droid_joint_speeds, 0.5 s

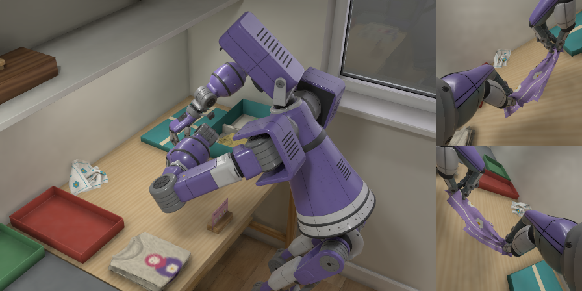R joints 127 40 -123 102 76 -25 23, 543 -75 122, 4 3 -100, 66 75 5, 0, tips 15 37 124, 21 49 125, 7 48 126, -12 47 122. L joints 86 36 -79 128 26 -102 90, 453 73 120, 4 1 -100, -98 -18 -5, 0, tips 15 -38 126, 22 -51 126, 4 -50 125, -13 -47 121. Torso joints 426. Base. Camera -444 1368 1281, 41 -73 -55, -87 -49 0

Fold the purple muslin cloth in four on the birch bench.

[0.38, 0.25, 0.09, 0.41, 0.20, -0.28, -0.01, 1.00, 0.000, 0.000, 0.000, 0.000, 0.000, 0.000, 0.000, 0.000, 0.000, 0.000, 0.000, 0.000, 0.62, -0.16, -0.09, 0.32, 0.66, -0.43, 0.50, 1.00, 0.000, 0.000, 0.000, 0.000, 0.000, 0.000, 0.000, 0.000, 0.000, 0.000, 0.000, 0.000, -0.001, 0.000, 0.000, 0.000]
